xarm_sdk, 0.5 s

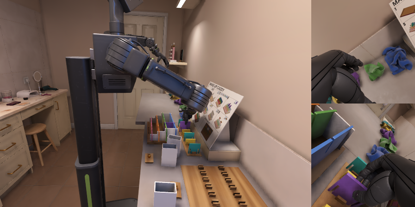R 485 98 78, 2 8 -100, 20 98 9, 13, tips 13 27 105, 20 52 105, 5 52 105, -8 34 55, -18 33 50. L 388 417 417, 0 0 -100, -100 0 0, 81, tips 13 10 103, 18 -89 104, 3 -89 105, -11 -90 102, -24 -88 86. Base. Camera 56 -761 497, 23 93 -30, 97 -23 4
right.set_servo_cartesian([484.6, 97.9, 77.9, 175.1, 0.0, 168.3])
right.set_gripper_position(133)
right.move_thumb(12.7, 26.5, 104.6)
right.move_index(20.1, 51.5, 105.3)
right.move_middle(5.3, 52.0, 105.0)
right.move_ring(-8.5, 33.8, 55.3)
right.move_little(-18.1, 32.6, 50.1)
left.set_servo_cartesian([387.8, 417.2, 416.8, 179.9, -0.1, -89.9])
left.set_gripper_position(850)
left.move_thumb(12.6, 10.3, 103.3)
left.move_index(17.8, -89.0, 104.3)
left.move_middle(3.3, -89.5, 105.3)
left.move_ring(-10.6, -90.1, 102.1)
left.move_little(-23.7, -87.8, 85.8)
base.move(0.0, 0.0, 0.0)

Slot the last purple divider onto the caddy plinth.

right.set_servo_cartesian([484.6, 97.4, 70.3, 175.1, 0.1, 168.3])
right.set_gripper_position(3)
right.move_thumb(12.7, 31.9, 104.8)
right.move_index(20.3, 42.0, 105.5)
right.move_middle(5.3, 42.5, 105.1)
right.move_ring(-8.4, 34.3, 55.1)
right.move_little(-17.9, 32.5, 50.2)
left.set_servo_cartesian([387.7, 417.2, 416.8, 179.9, -0.2, -89.9])
